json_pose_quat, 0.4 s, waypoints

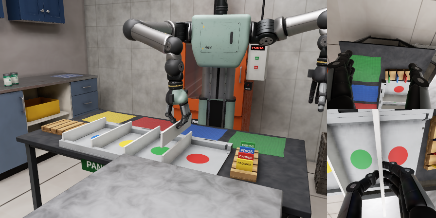R 554 -130 138, 1 10 -100, 21 97 9, 2, tips 0 -12 144, 23 7 146, 0 7 146, -23 7 146. L 466 409 238, 1 -1 -100, 98 -20 1, 126, tips 0 76 145, 23 -74 147, 0 -74 147, -23 -74 147. Base. Camera 1557 53 460, -94 -23 -25, -24 97 1
{"right": {"position": [0.554, -0.130, 0.138], "rotation": [0.001, -0.104, -0.993, -0.048], "gripper": 0.002, "thumb": [0.000, -0.012, 0.144], "index": [0.023, 0.007, 0.146], "middle": [0.000, 0.007, 0.146], "ring": [-0.023, 0.007, 0.146]}, "left": {"position": [0.466, 0.409, 0.238], "rotation": [0.004, 0.776, 0.631, 0.000], "gripper": 0.126, "thumb": [0.000, 0.076, 0.145], "index": [0.023, -0.074, 0.147], "middle": [0.000, -0.074, 0.147], "ring": [-0.023, -0.074, 0.147]}, "base": [0.000, 0.000, 0.000]}

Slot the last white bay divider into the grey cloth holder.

{"right": {"position": [0.595, 0.026, 0.132], "rotation": [0.003, -0.104, -0.993, -0.053], "gripper": 0.000, "thumb": [0.000, 0.018, 0.127], "index": [0.023, -0.011, 0.136], "middle": [0.000, -0.010, 0.137], "ring": [-0.023, -0.011, 0.137]}}
